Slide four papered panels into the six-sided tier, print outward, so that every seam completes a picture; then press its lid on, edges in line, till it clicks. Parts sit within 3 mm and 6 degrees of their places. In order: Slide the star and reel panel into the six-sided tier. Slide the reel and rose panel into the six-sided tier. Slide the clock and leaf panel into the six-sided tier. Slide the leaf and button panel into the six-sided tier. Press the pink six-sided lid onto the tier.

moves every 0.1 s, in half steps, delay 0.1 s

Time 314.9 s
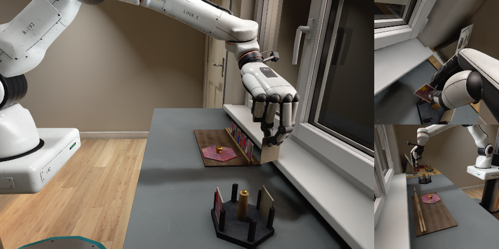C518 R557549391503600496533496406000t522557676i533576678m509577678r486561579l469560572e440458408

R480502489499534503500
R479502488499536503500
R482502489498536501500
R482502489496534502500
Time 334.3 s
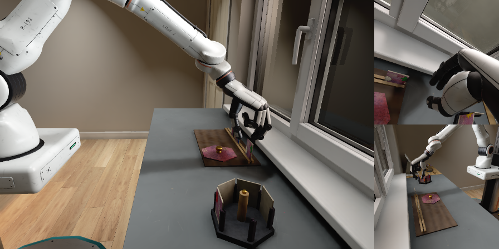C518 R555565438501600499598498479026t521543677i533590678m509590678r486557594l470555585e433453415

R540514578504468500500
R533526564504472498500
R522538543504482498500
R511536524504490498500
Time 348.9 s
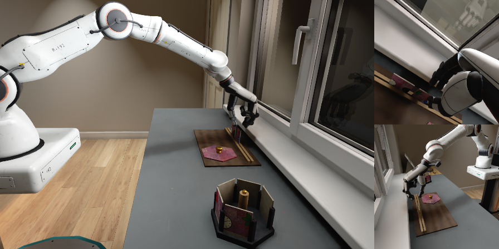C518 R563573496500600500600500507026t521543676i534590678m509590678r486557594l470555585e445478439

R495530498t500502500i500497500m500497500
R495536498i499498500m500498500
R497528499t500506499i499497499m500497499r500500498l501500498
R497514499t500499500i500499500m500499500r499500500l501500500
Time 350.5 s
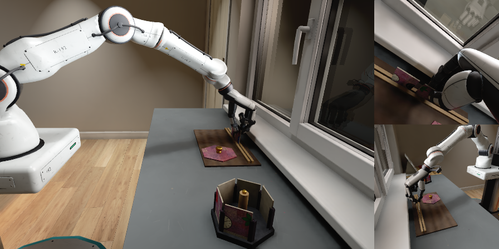C518 R563581496500600500600500507002t522554677i534577679m509577678r486557594l470555585e446481440

Rt500507497i499497498m500498498r500500498l500500498
Rt501512496i499496498m499497498r500500496l501500496
Rt501512496i499494498m499495498r500500496l501501496
Rr500500496l501501496
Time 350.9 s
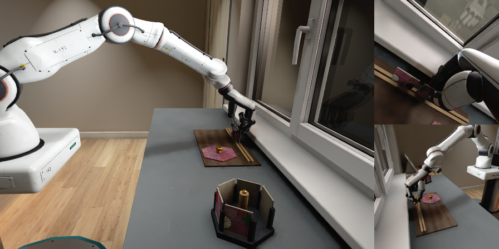C518 R563581496500600500600500507000t521556676i534576678m509577677r486557591l470556582e446481440

Rr500500496l501501496
Rr500501496
Rr500501496l500501497
R497492499r500501496l500501497
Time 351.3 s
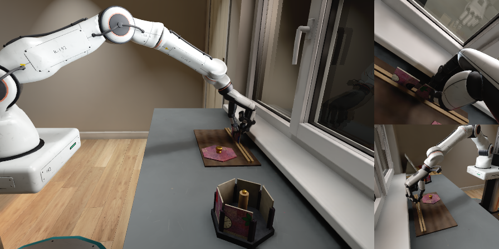C518 R563581496500600500600500507000t521556676i534575678m508576677r486557586l470557577e446481440

R497470499
R499442498r499501497l500501497
R498422496
R498416496i498494498r499502498l500501498
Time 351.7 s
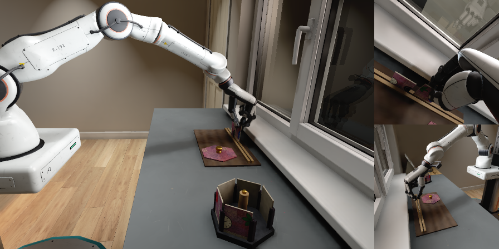C518 R563573496501600500600499507000t521556676i534575678m508576678r486558581l469558574e445478439

R499418498
R497430499
R497456499r500502499
hold
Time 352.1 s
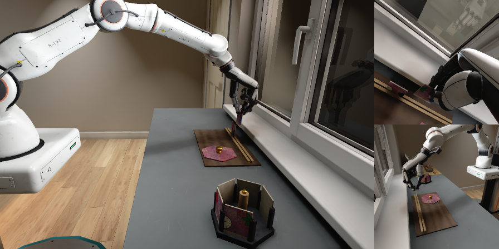C518 R563557496501600500600499507000t521556676i534575678m508576678r486560580l469559572e442473437

hold
hold
hold
B501495500
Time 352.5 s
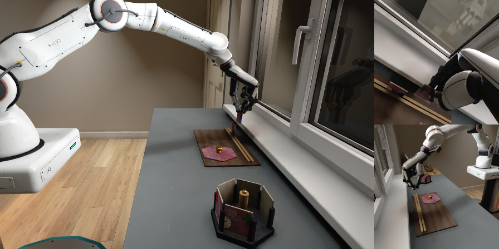C518 R563557496500600500600500507000t521556676i533575678m508576678r486561580l469559572e442473437

B501485500
B502474500
B504465500
B505456500
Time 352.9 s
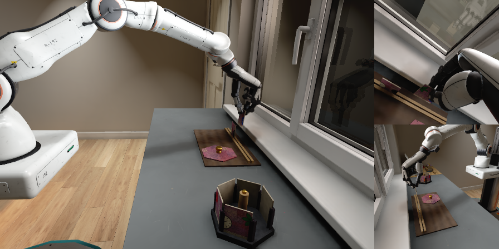C518 R564557488500600500600500507000t521556676i534575678m508576678r486561580l469559572e443473431

B505449500
B506443500
B506438500
B506435500
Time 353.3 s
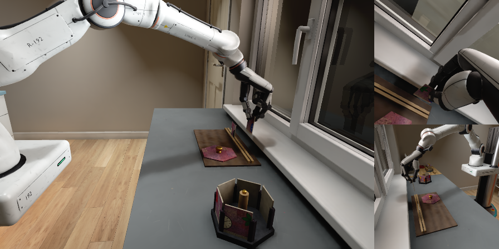C518 R567557469500600500600500507000t521556676i534575678m508576678r486561580l469559572e447473410

B507433500
B507434500
B506436500
B506440500
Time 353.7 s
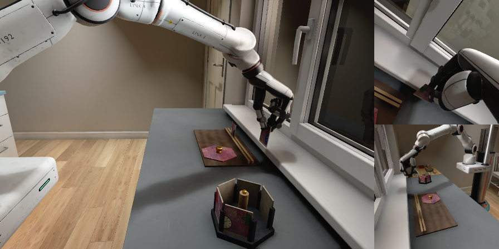C518 R573557436500600500600500507000t521556676i533575678m508576678r486561580l469559572e452473381

B506444500
B505452500
B504459500
B503469500
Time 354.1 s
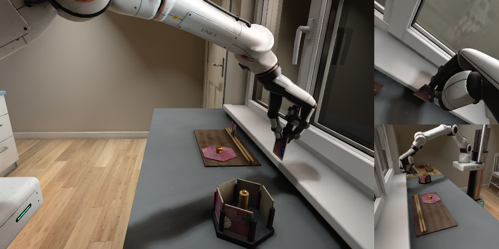C518 R577557414500600500600500507000t521556676i533575678m508576678r486561580l469559572e456473357

B502479500
B501489500
hold
hold
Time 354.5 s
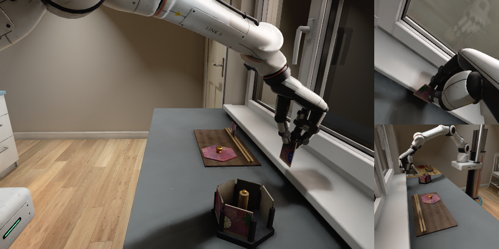C518 R578557406500600500600500507000t521556676i533575678m508576678r486561580l469559572e457473347

hold
hold
R498496496500498500500
R495488494500490500500
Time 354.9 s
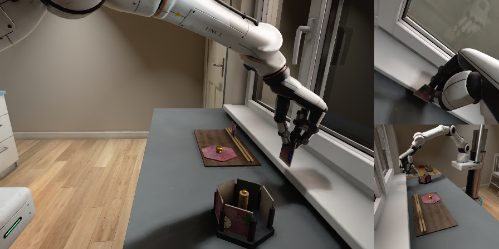C518 R578557406500600500600500507000t521556676i533575678m508576678r486561580l469559572e457473347

R491480489500480500500
R489480485502472499500
R490486483502468499500
R489490481502468499500
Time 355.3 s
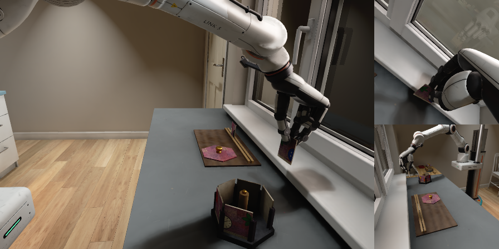C518 R576554404501600500597499523000t521556676i533575678m508576678r486561580l469559572e456469344

R487490482502466499500
R487490482503466501500
R489492481501466502500
R489494481503466501500
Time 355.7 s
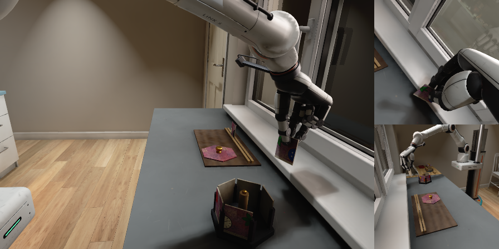C518 R574553401501600500589499545000t521556676i533575678m508576678r486561580l469559572e455465338

R486496480503464501500
R486496480503464501500
R486494480503464501500
R488494479503464501500
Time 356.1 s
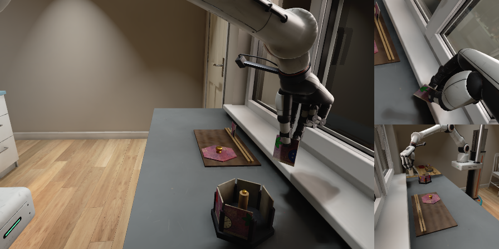C518 R572552398502600500574499567000t521556676i533575678m508576678r486561580l469559572e456464334

R488496479503464501500
R486498480503464501500
R484496479503464501500
R485494476501464502500
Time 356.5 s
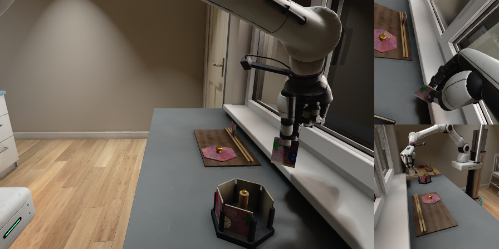C518 R569552394503600501553498585000t521556676i533575678m508576678r486561580l469559572e459465330

R485496476502464504500
R484500474502462504500
R484498474503462501500
R482498475503464501500
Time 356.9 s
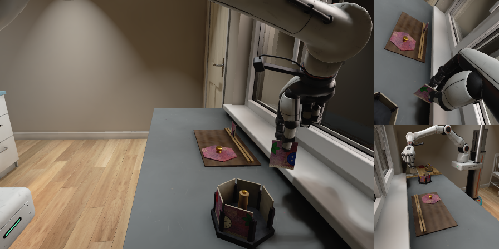C518 R566551388502600502524497597000t521556676i533575678m508576678r486561580l469559572e462469328

R481498473502462504500
R480500470500462504500
R478500466502462504500
R475498465502462504500
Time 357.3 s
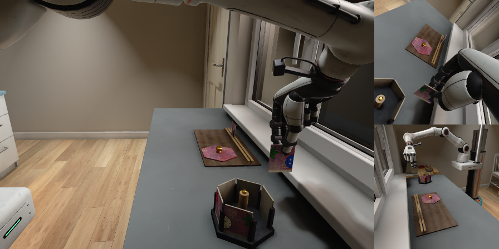C518 R563551384502600504499496600000t521556676i533575678m508576678r486561580l469559572e467475326

R475500463502462504500
R472500458502462504500
R466502450500462504500
R458504442500464504500
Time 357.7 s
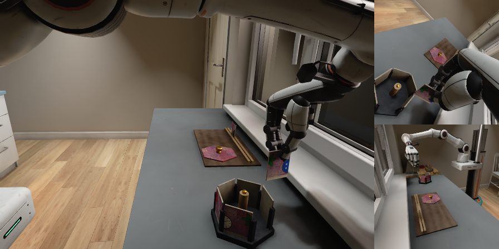C518 R557551375501600506467495594000t521556676i533575678m508576678r486561580l469559572e470480323

R452508434500466504500
R456518437500474504500
R464528450501482506500i498493497m500494497
R479522472501490506500
